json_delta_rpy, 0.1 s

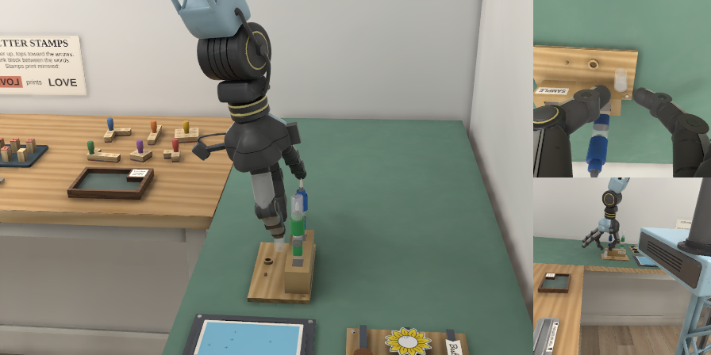R 662 185 69, 20 -3 -98, 20 98 1, 26, tips 0 -26 176, 30 124 157, 0 24 178, -30 125 157. Camera 572 -835 630, 7 90 -43, 100 -9 -3

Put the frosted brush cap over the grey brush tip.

{"arm": {"position": {"x": 0.4, "y": -0.9, "z": -5.7}, "rotation": {"roll": -0.5, "pitch": -0.2, "yaw": -0.3}}}
